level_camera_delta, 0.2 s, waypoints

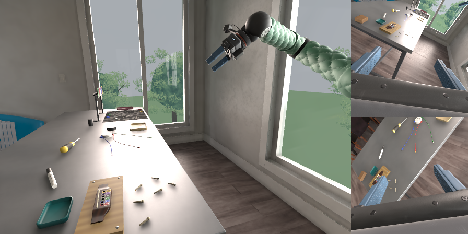R 148 -40 741, -76 64 14, 37 24 90, 96. L 208 108 -25, -47 23 85, 85 -14 51, 110. Camera 340, -1 22 97, 100 2 0

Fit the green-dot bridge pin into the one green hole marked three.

R450600420508503498473 L500500500500500500500
